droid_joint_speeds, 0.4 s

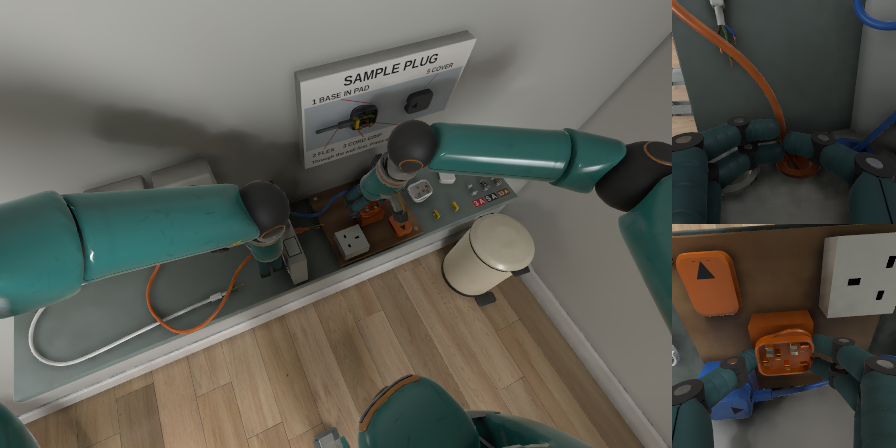R joints 79 49 -70 96 73 -77 -29, 524 -129 48, 22 6 -97, -6 100 4, 43, tips 0 -30 145, 12 30 146, -12 30 146. L joints 113 42 -116 100 -90 52 79, 496 104 45, 24 6 -97, 97 -4 24, 0, tips 0 8 130, 12 -11 129, -12 -6 132. Torso joints 483. Base. Camera 212 94 633, 43 -21 -88, -35 -93 5

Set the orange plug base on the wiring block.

[0.00, 0.00, 0.00, 0.00, 0.00, 0.00, 0.00, 0.65, 0.000, -0.072, 0.024, 0.000, 0.059, 0.015, 0.000, 0.056, 0.015, 0.00, 0.00, 0.00, 0.00, 0.00, 0.00, 0.00, 1.00, 0.000, 0.000, 0.000, 0.000, 0.000, 0.000, 0.000, 0.000, 0.000, 0.000, 0.000, 0.000, 0.000]
